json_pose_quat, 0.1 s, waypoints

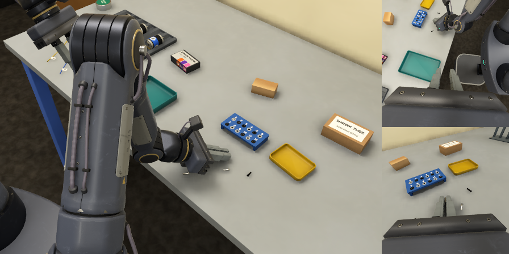R 515 -181 15, 69 -51 -52, -60 -80 0, 5. L 419 169 214, 2 -54 -84, -100 -3 0, 22. Camera -38 -455 740, 58 39 -71, 56 -83 -1
{"right": {"position": [0.515, -0.181, 0.015], "rotation": [0.153, 0.826, -0.275, 0.468], "gripper": 0.005}, "left": {"position": [0.419, 0.169, 0.214], "rotation": [0.194, 0.690, -0.667, 0.204], "gripper": 0.022}}

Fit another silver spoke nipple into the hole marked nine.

{"right": {"position": [0.518, -0.182, 0.028], "rotation": [0.131, 0.835, -0.318, 0.430], "gripper": 0.000}, "left": {"position": [0.419, 0.169, 0.215], "rotation": [0.194, 0.687, -0.671, 0.201]}}
